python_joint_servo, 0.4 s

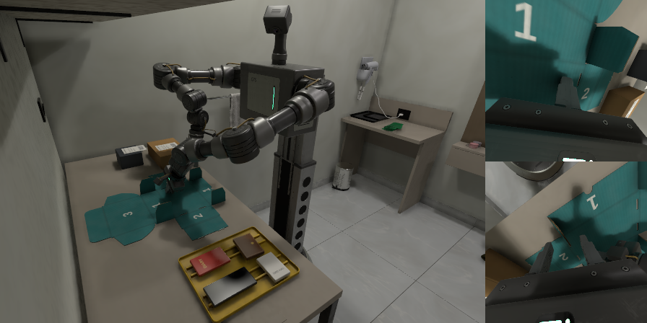R joints 94 18 -110 127 -70 -19 35, 416 -115 100, 17 9 -98, 31 94 14, 52. L joints 74 7 -102 74 -38 -4 -26, 565 -82 17, 13 -55 -82, -2 -83 55, 0. Torso joints 813. Base. Camera 867 902 633, -52 -74 -43, -82 57 2
right.servo_j([1.646, 0.317, -1.924, 2.221, -1.222, -0.327, 0.615])
right.gripper.move(0.052)
left.servo_j([1.292, 0.120, -1.786, 1.298, -0.662, -0.077, -0.458])
left.gripper.move(0.000)
torso.move(0.813)
base.move(0.000, 0.000, 0.000)

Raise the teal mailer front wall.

right.servo_j([1.681, 0.281, -1.960, 2.141, -1.221, -0.171, 1.374])
right.gripper.move(0.087)
left.servo_j([1.287, 0.114, -1.790, 1.289, -0.662, -0.078, -0.460])
